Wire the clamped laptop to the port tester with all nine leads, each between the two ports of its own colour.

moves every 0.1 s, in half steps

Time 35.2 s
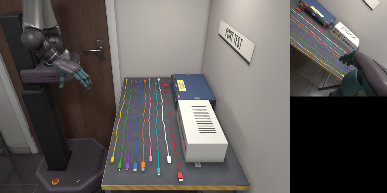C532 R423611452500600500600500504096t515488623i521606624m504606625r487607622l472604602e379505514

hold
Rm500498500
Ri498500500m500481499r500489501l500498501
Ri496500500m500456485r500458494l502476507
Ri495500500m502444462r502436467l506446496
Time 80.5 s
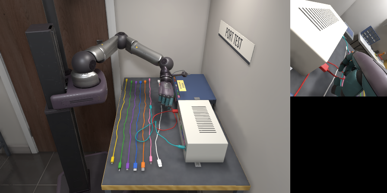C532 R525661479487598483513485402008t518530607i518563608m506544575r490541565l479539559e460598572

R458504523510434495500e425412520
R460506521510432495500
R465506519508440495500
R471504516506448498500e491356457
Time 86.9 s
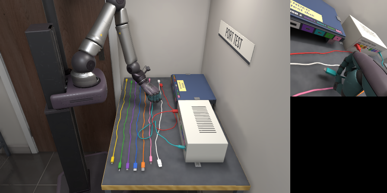C532 R511672510508599494580490441000t517537606i519552608m506543570r490541562l479540557e462540541

R510488521497548492500e476506526
R509488517496554494500e515494485
R507488517494560494500e534496471
R506488520492566497500e536504475
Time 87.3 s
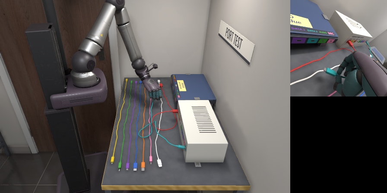C532 R514670514510599488556484419000t517537606i519552608m506543570r490541562l479540557e461540543

R504486522492568497500e535514485
R504486522492568499500e536520493
R506486520492566499500
R508488521492566499500
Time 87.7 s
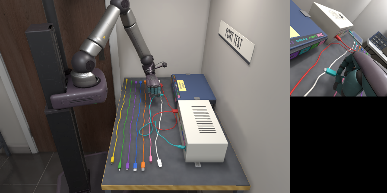C532 R515668517505598480519479404000t517537606i519552608m506543570r490541562l479540557e467543541

R512488521492564499500
R526490520492554501500e550538494
R539494517494542500500e557540486
R547500512496526500500
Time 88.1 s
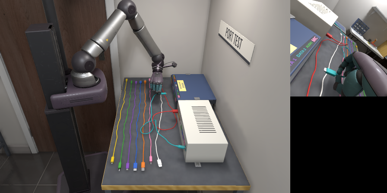C532 R520666521498597474489474404000t517537606i519552608m506543570r490541562l479540557e475550540

R547502508
R532502504500504500500
hold
hold
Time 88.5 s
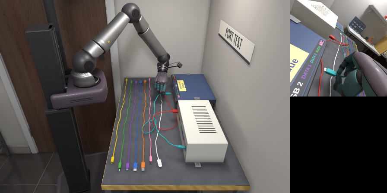C532 R525667522497597474486474405000t517537606i519552608m506543570r490541562l479540557e480554539

hold
R510498497500504498500
R518498497500506498500e519510486
R522500496e523512482
R518500499e521510482
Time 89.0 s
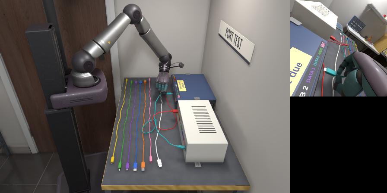C532 R528667522497597474483474405000t517537606i519552608m506543570r490541562l479540557e482555537

R514498499
R512498499
hold
hold
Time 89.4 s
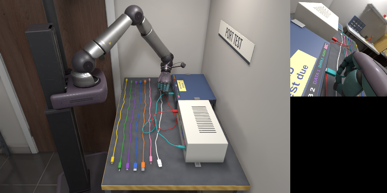C532 R530667522497597474483474405000t517537606i519552608m506543570r490541562l479540557e484556536

Rt501506497i501494497
hold
Rt502507497i502493496
R502498498t502508496i502492495m500500499l500500499
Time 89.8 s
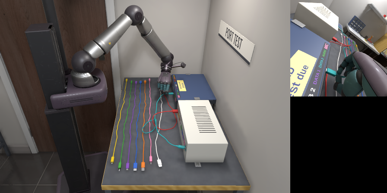C532 R530667522497597474483474405000t517537606i519552608m506544570r490541562l479540557e484556536

R504498498504502500500
R504496500508500499500t502509495i499491495r500500499
R510496501508500497500t501510494
R516496503t502511494i498491494m500500499
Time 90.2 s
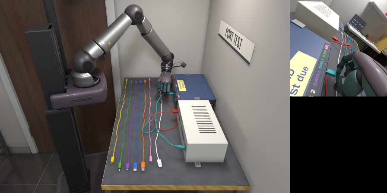C532 R530667522497597477482476404000t516537607i521551608m506544570r490541562l478540556e484555535

R520498498t504512494i502489493
R524498498
R522498498t505513493i503488491r499501499l501500499
hold
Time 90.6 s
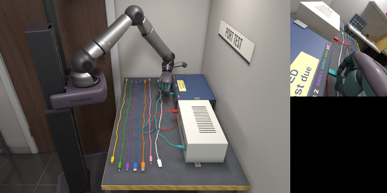C532 R531667523497597477482477404000t514538607i519552609m506544569r490541561l478540556e485556535

Rt505514492i503486490m500500499
Rt506514491i504485489r500500499
hold
Rt506515490i504484488m500500499l500500499
R510498497
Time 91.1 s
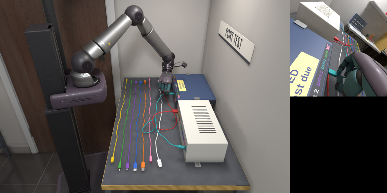C532 R531667523497597477482477404000t514539607i519553609m506544568r490541560l479540554e485556535

R498498496t506516489i504483487r500500499
Rt505512492i503487490m500500501r500500501l500500501
Rt504503496i501498495m500500502r500500502l500500502
Rt504494500i499508498m500501504r500499505
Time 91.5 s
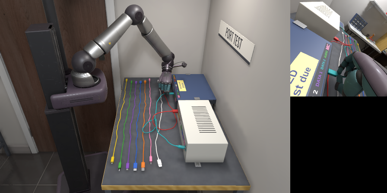C532 R531667522498597477482477404000t514539606i519553608m506544569r490541561l478540555e485555534

Rt504492501i499510499m500501504r500499505l500500502
Rt503491502i498510500r500499503l500500502
Rt503494501i499505501m500500502r500500502
R492482495m500500502l500500502
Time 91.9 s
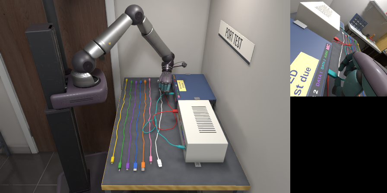C532 R531667522498597477482477404010t516529607i518564608m506544572r490540566l478540558e485555534

R481462489502502500500t503498499i500499500
R463460467502512500500t503499499i500499500m500499501l501500501
R447472436504524500500t500501500m500499501
R432490401506536500500t499503500l501499501
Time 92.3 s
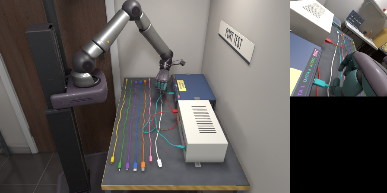C532 R526661518497598479477479405010t519528606i518563608m506544574r490540566l479540559e482548530

R422498378508546499500e504456419
R415502364508552497500e505458407
R411504360508554497500e506460391
R409504357508554497500
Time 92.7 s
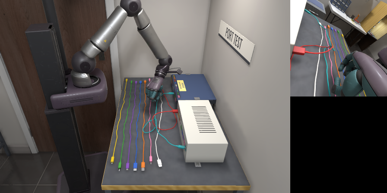C532 R510662493493599486446484417007t518531606i518563608m506543574r490540566l479539560e482541515

R407506357508554497500e496470394
R409508357508554495500e492476392
R409512359506554494500e492482392
R409516359506554494500e489488383
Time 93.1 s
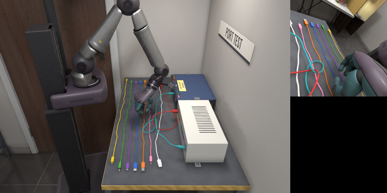C532 R494664468492599493422490438007t518531606i518563608m506543574r490540566l479539560e481536496

R409518359506552494500e487496385
R409522359506552494500e482502373
R409524359504552494500e478508375
R411526360503552492500e468514370
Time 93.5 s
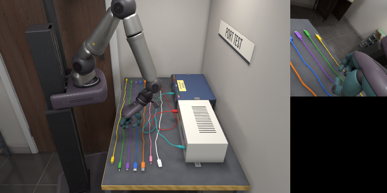C532 R478668444495600498406495466007t518531606i518563608m506543574r490540566l479539560e478536475

R415524366501550492500e463518379
R423522382501546492500e455520387
R434518399502538494500e455520405
R450514426500528496500e463516431
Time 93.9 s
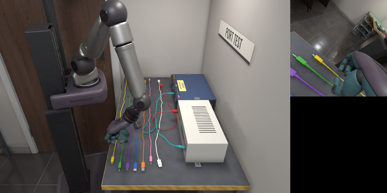C532 R467671425499600500401499490007t518531606i518563608m506543574r490540566l479539560e471539454

R464508449500520498500e477512456
R480504471
hold
hold
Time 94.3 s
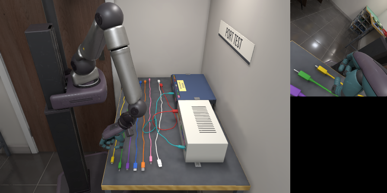C532 R463673418500600501400500498007t518531606i518563608m506543574r490540566l479539560e468541449

hold
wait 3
R498500504
R498500504500502500500
hold
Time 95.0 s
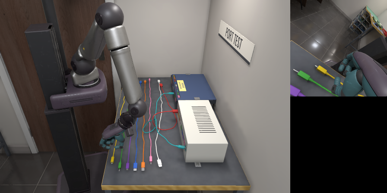C532 R462673419500600500400500499007t518531606i518563608m506543574r490540566l479539560e468541449

hold
R501514486e496514480
R504530472498502498500t500504500i501495500e495528462
R504540470e501536456
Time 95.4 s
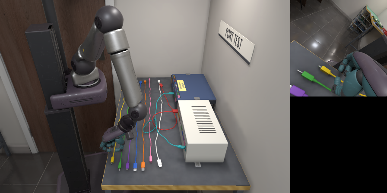C532 R463676416500600500400500500004t518533606i518561608m506543574r490540566l479539560e467543446

R502540478i501495500e507534467
R499526490t499502500i500495500
R500514496i500495500
Rt499502500i500495500
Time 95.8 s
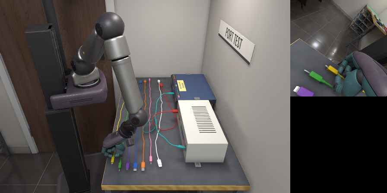C532 R463680413500600500400500500000t517536606i519555608m506543574r490540566l479539560e468547441

Rt500502500i500499500
Rt500503500
Rt501501499i501497498
Rt501505497i501492496m500500498r500500498l500500498
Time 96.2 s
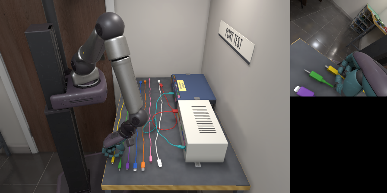C532 R463680413500600500400500500000t517537606i519554608m506543574r490540566l479539560e468547441

Rt501509494i502488494m500500497r500500497
Rt501510494i502489494m500500497l501500497
Rt501507496i502493496m500500497r500500497
Rt500504498i500495497m500500497r500500497l501501497
